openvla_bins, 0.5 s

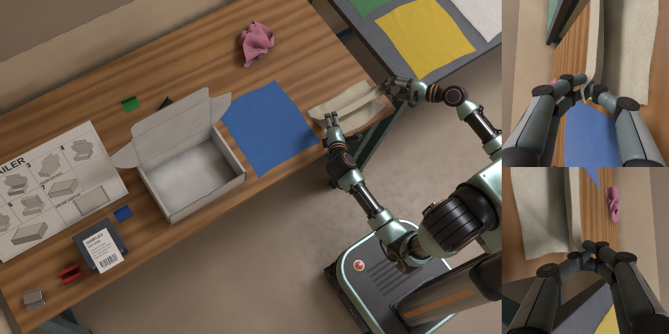R 456 -271 1870, -85 -19 49, -22 -72 -66, 0, tips 0 0 145, 12 4 147, -12 2 147. L 266 -159 1815, -2 -67 74, 22 72 66, 0, tips 0 7 146, 12 -6 147, -12 -4 147. Base. Camera 2476, 6 -37 -93

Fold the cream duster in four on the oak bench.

132 137 133 128 128 128 0 128 128 128 128 128 128 128 128 128 132 137 133 128 128 128 0 128 128 128 128 128 128 128 128 128 128 128 128
